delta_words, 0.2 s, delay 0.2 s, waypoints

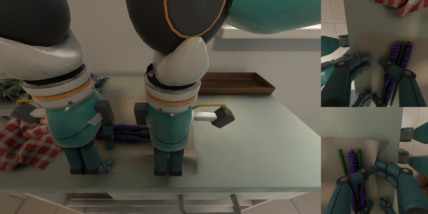R 12 235 118, 0 100 2, -1 2 -100, 2, tips 0 -8 141, 12 12 144, -12 11 144. L -112 233 120, 0 100 0, 1 0 100, 18, tips 0 18 144, 12 -17 146, -12 -17 146. Base. Head 0 42. Camera 1049, 0 67 74, 100 0 0

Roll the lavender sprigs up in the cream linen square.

R left 1 away 1 tipaway 0 open 21t500488505i500511504m500509504 L down 2 away 2 tipaway 0 close 10t500496499i500505500m500505500 B500500500
